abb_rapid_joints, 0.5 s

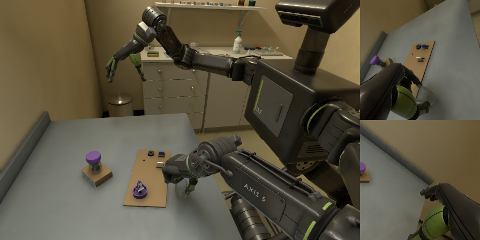R joints 88 40 -52 95 -119 102 -138, 550 -213 998, 0 0 -100, 100 0 0, 96, tips 15 -12 123, 21 106 124, 4 106 125, -13 107 122, -28 104 102. L joints 97 59 -101 125 82 -47 12, 403 128 805, 1 0 -100, -55 84 -1, 20, tips 16 -23 124, 15 -71 125, 7 -45 63, -10 -42 56, -22 -42 51. Torso joints 257. Base. Camera 500 518 1272, -18 -83 -53, -98 18 5
T_ROB_R: MoveAbsJ [88.0,39.6,-51.8,94.9,-118.6,101.9,-137.7], vmax, fine, tool0;
T_ROB_R: g_MoveTo 96.0;
T_ROB_R: Set_thumb [14.9,-12.0,123.1];
T_ROB_R: Set_index [21.1,105.7,124.2];
T_ROB_R: Set_middle [3.9,106.3,125.3];
T_ROB_R: Set_ring [-12.6,106.7,121.6];
T_ROB_R: Set_little [-28.2,104.4,102.2];
T_ROB_L: MoveAbsJ [96.6,59.3,-100.9,125.3,82.3,-46.9,11.9], vmax, fine, tool0;
T_ROB_L: g_MoveTo 20.2;
T_ROB_L: Set_thumb [15.9,-22.8,123.9];
T_ROB_L: Set_index [15.1,-71.1,125.2];
T_ROB_L: Set_middle [6.6,-44.9,63.1];
T_ROB_L: Set_ring [-9.7,-41.7,56.3];
T_ROB_L: Set_little [-21.9,-41.5,51.3];
Set_torso [256.8];
Set_base [0.0,0.0,0.0];

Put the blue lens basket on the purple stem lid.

T_ROB_L: MoveAbsJ [96.6,59.3,-101.0,125.3,82.2,-46.9,12.0], vmax, fine, tool0;
T_ROB_L: g_MoveTo 29.6;
T_ROB_L: Set_thumb [14.8,-16.0,123.9];
T_ROB_L: Set_index [15.1,-77.1,125.2];
T_ROB_L: Set_middle [6.6,-44.2,72.7];
T_ROB_L: Set_ring [-9.7,-40.7,62.3];
T_ROB_L: Set_little [-21.0,-39.6,58.1];
